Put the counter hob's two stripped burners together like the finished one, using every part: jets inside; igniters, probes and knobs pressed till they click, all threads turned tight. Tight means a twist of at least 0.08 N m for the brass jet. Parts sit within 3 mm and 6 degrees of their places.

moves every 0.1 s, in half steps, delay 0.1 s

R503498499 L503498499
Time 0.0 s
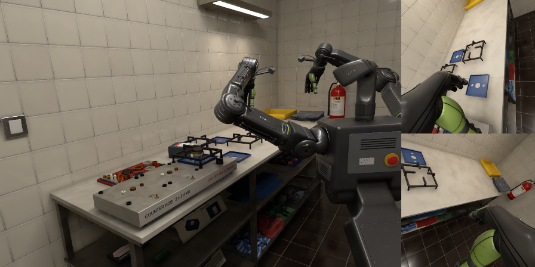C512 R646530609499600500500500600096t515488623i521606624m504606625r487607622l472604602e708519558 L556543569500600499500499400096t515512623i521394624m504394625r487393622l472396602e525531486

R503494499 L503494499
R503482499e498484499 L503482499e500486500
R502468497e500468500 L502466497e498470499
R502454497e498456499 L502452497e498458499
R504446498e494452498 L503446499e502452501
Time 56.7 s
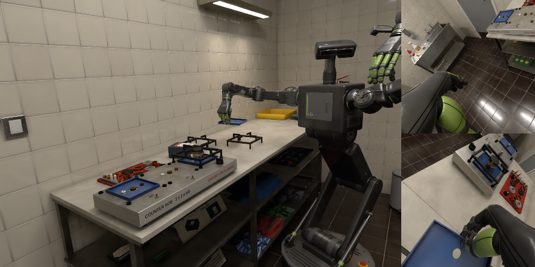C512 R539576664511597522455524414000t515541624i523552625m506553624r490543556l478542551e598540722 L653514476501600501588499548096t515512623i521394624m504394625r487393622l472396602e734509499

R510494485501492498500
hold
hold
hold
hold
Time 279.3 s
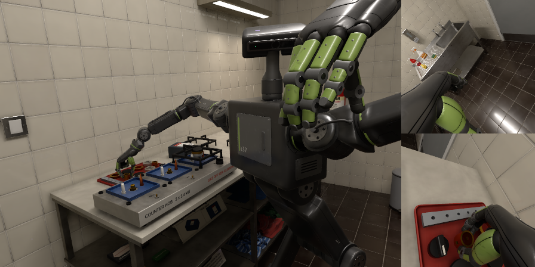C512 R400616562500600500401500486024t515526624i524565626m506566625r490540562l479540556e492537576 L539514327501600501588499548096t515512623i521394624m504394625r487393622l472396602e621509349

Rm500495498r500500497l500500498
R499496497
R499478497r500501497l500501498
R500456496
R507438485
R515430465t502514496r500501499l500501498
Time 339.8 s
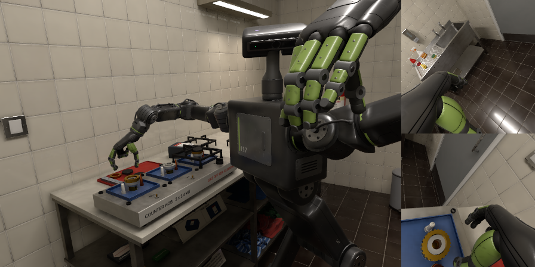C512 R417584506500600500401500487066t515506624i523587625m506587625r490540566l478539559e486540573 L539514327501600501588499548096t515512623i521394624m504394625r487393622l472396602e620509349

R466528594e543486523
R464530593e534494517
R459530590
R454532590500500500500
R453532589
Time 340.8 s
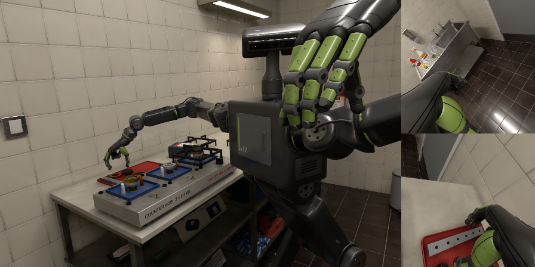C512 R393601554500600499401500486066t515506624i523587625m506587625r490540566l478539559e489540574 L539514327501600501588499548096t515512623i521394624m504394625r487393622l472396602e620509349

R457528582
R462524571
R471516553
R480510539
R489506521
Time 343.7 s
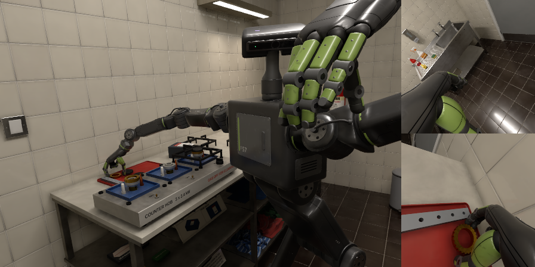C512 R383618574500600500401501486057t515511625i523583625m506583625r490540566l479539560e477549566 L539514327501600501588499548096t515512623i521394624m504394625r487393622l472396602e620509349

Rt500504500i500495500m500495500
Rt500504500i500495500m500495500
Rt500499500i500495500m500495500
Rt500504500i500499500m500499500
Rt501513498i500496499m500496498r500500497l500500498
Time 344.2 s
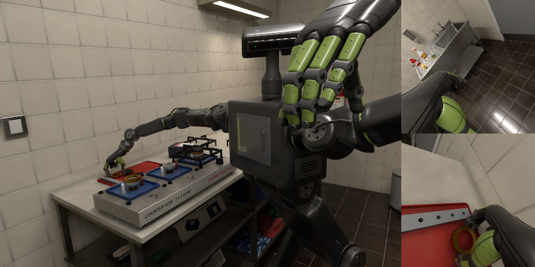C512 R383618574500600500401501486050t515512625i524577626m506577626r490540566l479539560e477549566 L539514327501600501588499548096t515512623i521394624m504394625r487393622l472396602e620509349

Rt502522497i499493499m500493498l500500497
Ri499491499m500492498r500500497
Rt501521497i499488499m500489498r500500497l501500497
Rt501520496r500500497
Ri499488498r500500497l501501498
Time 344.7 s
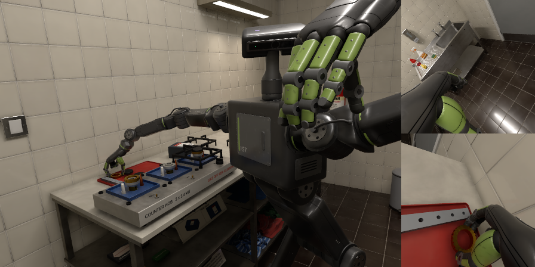C512 R383618574500600500401501486047t515516625i524578626m506578625r490540562l479539556e477549566 L539514327501600501588499548096t515512623i521394624m504394625r487393622l472396602e620509349

Rr500500497l500500498
hold
R501488498t502521496i499490498r499501498l500500498
R504468498
R510452495502492501500
R519448489499482502500r500501499l500501499
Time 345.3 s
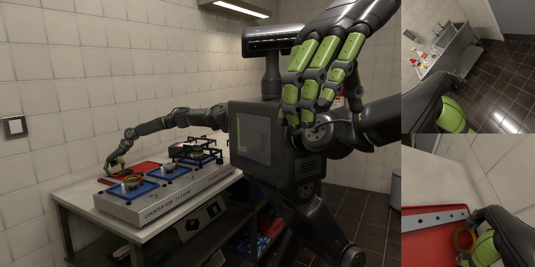C512 R383615574501600500401501486047t515515624i524577625m506577625r490541558l479540552e479547568 L539514327501600501588499548096t515512623i521394624m504394625r487393622l472396602e620509349

R535454479500472500500
R551462473500468500500
R561470468500464500500r500501499l500501499
R565472466498464499500
R564472463498464499500e544480524
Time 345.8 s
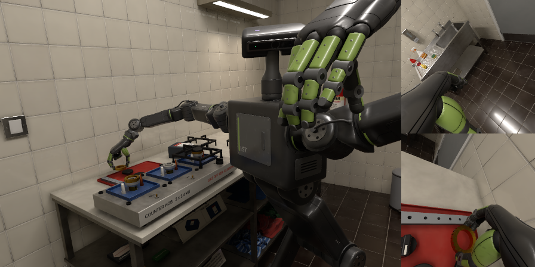C512 R394605568500600501409500459047t515515624i524577625m506577625r490542557l478541551e489540574 L539514327501600501588499548096t515512623i521394624m504394625r487393622l472396602e620509349

R563472464498464499500
R563472464498464499500
R563472464500462500500
R564472463500462500500
R564472463498464499500
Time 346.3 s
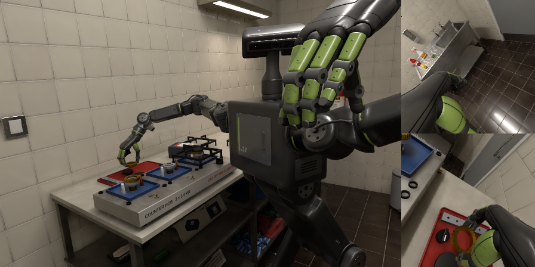C512 R411598559499600501428500431047t515515624i524577625m506577625r490542556l478541551e501535579 L539514327501600501588499548096t515512623i521394624m504394625r487393622l472396602e620509349

R563472464498464499500
R561472463498464499500
R561472463499464497500
R563472464499464497500
R563472464500462500500
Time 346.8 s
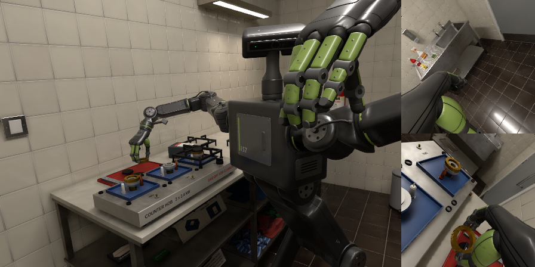C512 R428591549500600500454500411047t515515624i524577625m506577625r490542556l478541551e510532581 L539514327501600501588499548096t515512623i521394624m504394625r487393622l472396602e620509349

R562474466500464500500
R563476464498464499500
R563480462499464497500
R563484462499464497500
R563488464500464500500
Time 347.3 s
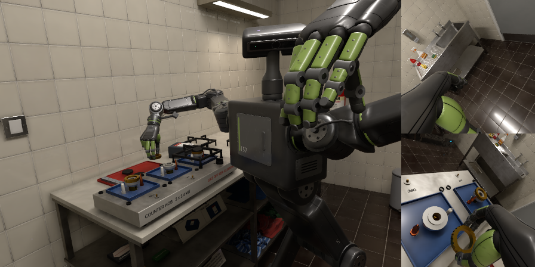C512 R444586541499600500483500401047t515515624i524577625m506577625r490542556l478541551e516531582 L539514327501600501588499548096t515512623i521394624m504394625r487393622l472396602e620509349

R557496467500466500500
R545504474499472497500
R531510482499480497500
R519516489498488499500
R509514494500494500500
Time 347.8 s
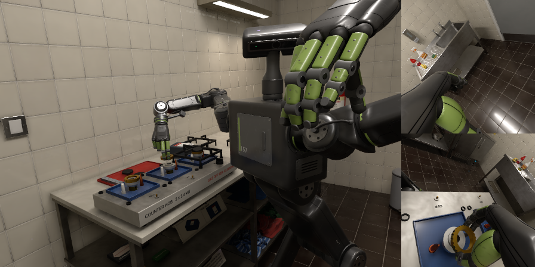C512 R458586533500600500512500401047t515515624i524577625m506577625r490542556l478541551e520531582 L539514327501600501588499548096t515512623i521394624m504394625r487393622l472396602e620509349

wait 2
R499498497
hold
R498500499
R498504499
R498506499
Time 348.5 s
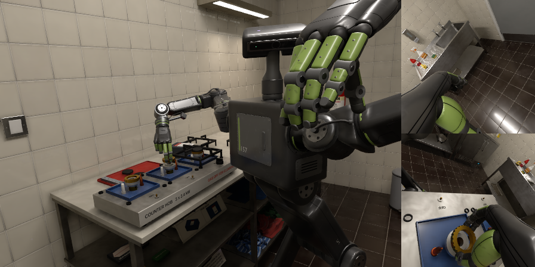C512 R459588533500600500514500401047t515515624i524577625m506577625r490542556l478541551e520531582 L539514327501600501588499548096t515512623i521394624m504394625r487393622l472396602e620509349

R498508499
R498506499
R498504499
R500506500
R500508500
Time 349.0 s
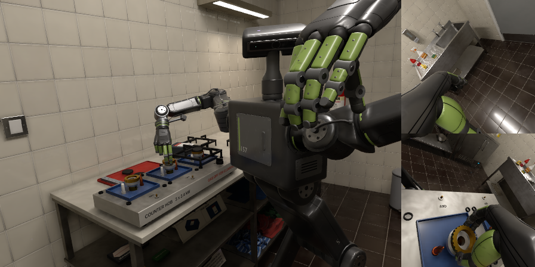C512 R459590533500600500514500401047t515515624i524577625m506577625r490542556l478541551e520531582 L539514327501600501588499548096t515512623i521394624m504394625r487393622l472396602e620509349

R500508500
R499508497
R499506497
R498502499
hold
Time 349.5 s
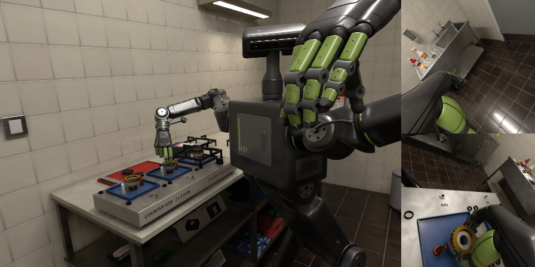C512 R459592533500600500514500401047t515515624i524577625m506577625r490542556l478541551e519531582 L539514327501600501588499548096t515512623i521394624m504394625r487393622l472396602e620509349

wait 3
Rt500511499i499495500m500495499
Rt500499500i500499500m500499500
Rt500498500i500502500m500502500
Rt500496500i500504500m500504500
Rt500491500i500511500m500511500r500499502l500499501
Rt500490500i500511500m500512500l501497503
Rt500493500i500507500m500508500r500499506l501498505
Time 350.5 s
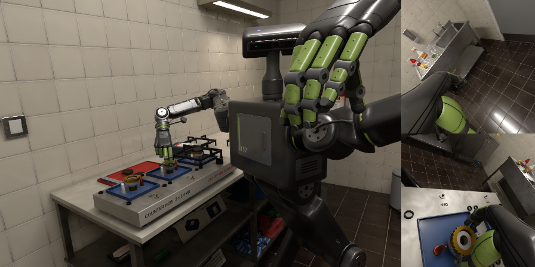C512 R459592533500600500514500401067t515506625i524588625m506587626r490541558l478540552e519531582 L539514327501600501588499548096t515512623i521394624m504394625r487393622l472396602e620509349

Rt500498500r500499504
hold
Rr500500502l500500502
Rr500500502
Rr500500502l500500502
Rr500500502
Rr500500502l501500502
R498488499r500500502
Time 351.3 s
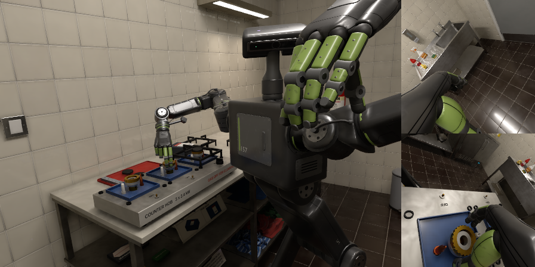C512 R459592533500600500514500401071t515504625i524590625m506590626r490540564l478539558e519531582 L539514327501600501588499548096t515512623i521394624m504394625r487393622l472396602e620509349

R497470501l500500501
R490458508500506500500
R478462516500518500500
R463474528498528499500
R450488541500534500500
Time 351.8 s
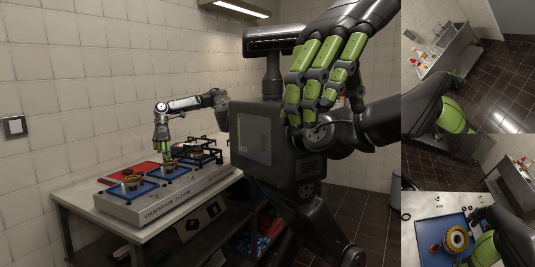C512 R455584535500600500505500400071t515504625i524590625m506590626r490540566l478539559e520530582 L539514327501600501588499548096t515512623i521394624m504394625r487393622l472396602e620509349

R440498549500536500500
R437506550500536500500
R438516548500536500500
R441526548502536501500
R442532546502536501500
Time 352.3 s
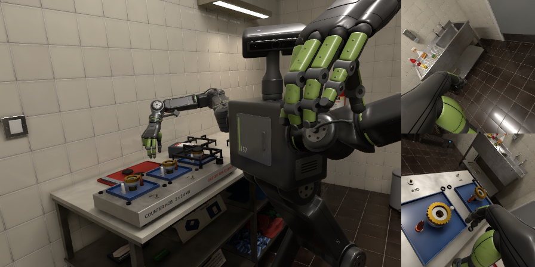C512 R440586548500600499472499404071t515504625i524590625m506590626r490540566l478539559e515531582 L539514327501600501588499548096t515512623i521394624m504394625r487393622l472396602e620509349

R444534547500536500500
R445536545500536500500
R445538545502536501500
R446540544502536501500
R447544542502536501500
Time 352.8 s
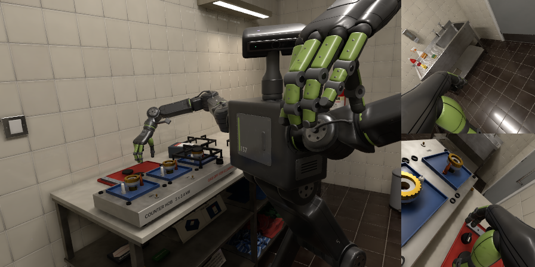C512 R426595560500600499445499417071t515504625i524590625m506590626r490540566l478539559e509533581 L539514327501600501588499548096t515512623i521394624m504394625r487393622l472396602e620509349

R452544538502534501500
R462538530502530501500
R473530520500522500500
R481524514500514500500
R488514507502508501500
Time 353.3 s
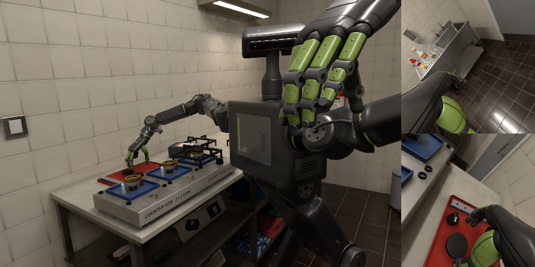C512 R415606569500600499423500436071t515504625i524590625m506590626r490540566l478539559e501536579 L539514327501600501588499547096t515512623i521394624m504394625r487393622l472396602e620509349

R496506502
hold
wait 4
R499498497
hold
hold
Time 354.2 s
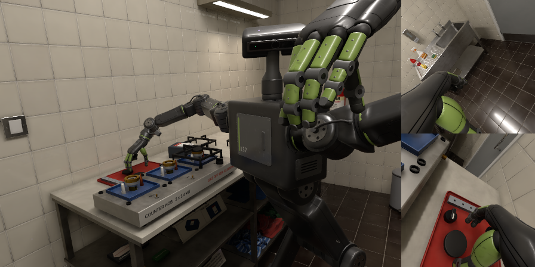C512 R414608570500600500421500438071t515504625i524590625m506590626r490540566l478539559e501536579 L539514327501600501588499548096t515512623i521394624m504394625r487393622l472396602e620509349

hold
R498506499
R498516499
R498524499
R500528500
R500530500
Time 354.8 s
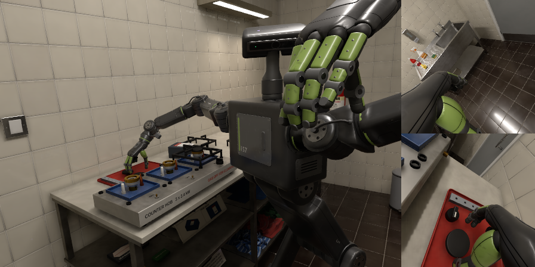C512 R413613570500600500421500438071t515504625i524590625m506590626r490540566l478539559e499538578 L539514327501600501588499548096t515512623i521394624m504394625r487393622l472396602e620509349

R501528498
R499522497
R501516498
hold
R500500500
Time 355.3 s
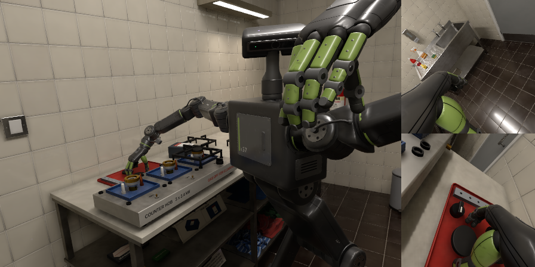C512 R413619570500600500421500438071t515504625i524590625m506590626r490540566l478539559e497539578 L539514327501600501588499548096t515512623i521394624m504394625r487393622l472396602e620509349

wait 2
Rt500504500i500495500m500495500
hold
Rt500504500i500495500m500495500
Rt500504500i500495500m500495500
Rt500504500i500495500m500495500
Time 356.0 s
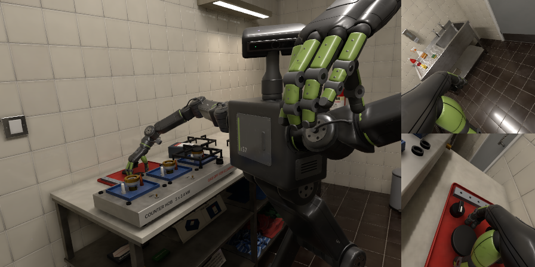C512 R413619570500600500421500438062t515508625i524585625m506585626r490540566l478539559e497539578 L539514327501600501588499548096t515512623i521394624m504394625r487393622l472396602e620509349

Rt500504500i500495500m500495500
Rt500504500i500495500m500495500
Rt500499500i500499500m500499500
Rt500507500i499497500m500497499r500500499
Rt501516498i499494499m500494498r500500497l501500497
Rt501522497i499491499m500491498
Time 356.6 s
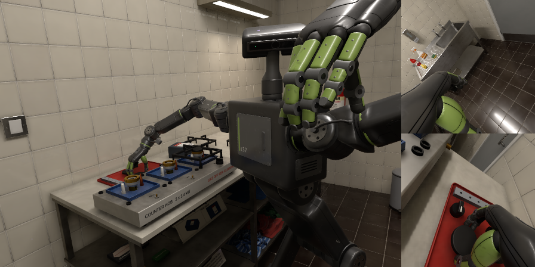C512 R413619570500600500421500438054t515511625i524580626m506579625r490540565l479539559e497539578 L539514327501600501588499548096t515512623i521394624m504394625r487393622l472396602e620509349

Rm500491498r500500497
Rt501521497i499488499m500489498r500500497l501501497
hold
Rr500500497
R499494497r500500497l500500498
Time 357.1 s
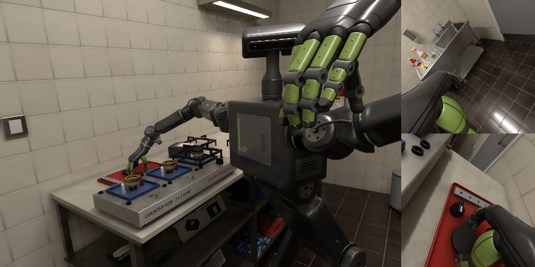C512 R413619570500600500421500438052t515512624i524579626m506579625r491540560l479540554e497539578 L539514327501600501588499548096t515512623i521394624m504394625r487393622l472396602e620509349

R499478497
R500456496500498500500r499501497l500500498
R504436486500492500500
R506426468500484500500
R510430440500474500500r500501499l500501499
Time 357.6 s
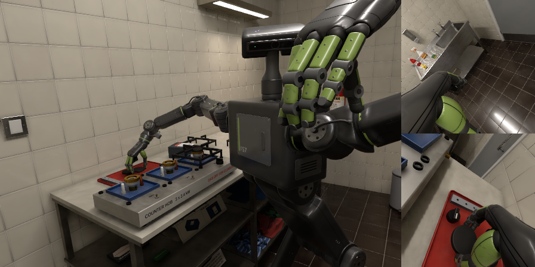C512 R414607567500600500425500434052t515512624i524579626m506579625r490541557l479540552e500536579 L539514327501600500588499548096t515512623i521394624m504394625r487393622l472396602e620509349

R515440414500466500500
R517450399500462500500
R515454395498462499500r500502499l500501500
R506460394499462497500
R496462395500462500500
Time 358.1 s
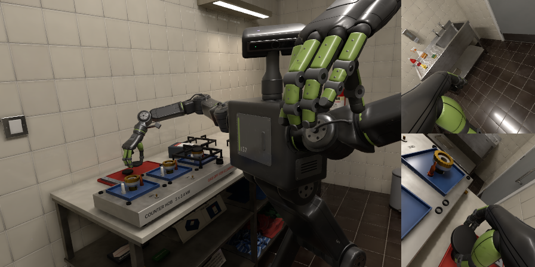C512 R417594542500600500451500413052t515512624i524579626m506579625r490543556l478541551e498536578 L539514327501600501588499548096t515512623i521394624m504394625r487393622l472396602e620509349

R493464393500462500500
R496464395500462500500
R508466396500462500500
R522468395498464499500
R532474395498464499500
